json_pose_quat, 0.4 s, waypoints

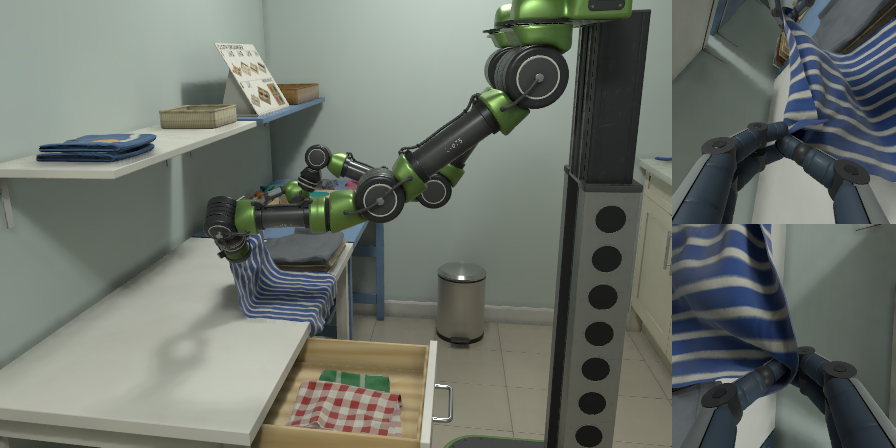R 774 -142 1013, 86 30 -41, 38 14 91, 0, tips 0 -5 145, 12 2 147, -12 4 147. L 784 117 991, 47 -82 -31, -55 0 -84, 0, tips 0 2 141, 12 -5 144, -12 -5 145. Base. Camera 242 1457 1451, 18 -94 -28, -98 -18 -3
{"right": {"position": [0.774, -0.142, 1.013], "rotation": [0.316, 0.482, 0.686, 0.444], "gripper": 0.000, "thumb": [0.000, -0.005, 0.145], "index": [0.012, 0.002, 0.147], "middle": [-0.012, 0.004, 0.147]}, "left": {"position": [0.784, 0.117, 0.991], "rotation": [0.009, -0.394, 0.707, -0.588], "gripper": 0.000, "thumb": [0.000, 0.002, 0.141], "index": [0.012, -0.005, 0.144], "middle": [-0.012, -0.005, 0.145]}, "base": [0.000, 0.000, 0.000]}

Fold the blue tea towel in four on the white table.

{"right": {"position": [0.764, -0.143, 1.012], "thumb": [0.000, 0.021, 0.129], "index": [0.012, -0.018, 0.135], "middle": [-0.012, -0.018, 0.135]}, "left": {"position": [0.774, 0.117, 0.991], "rotation": [0.002, -0.393, 0.708, -0.586], "thumb": [0.000, -0.013, 0.132], "index": [0.012, 0.009, 0.137], "middle": [-0.012, 0.009, 0.137]}}
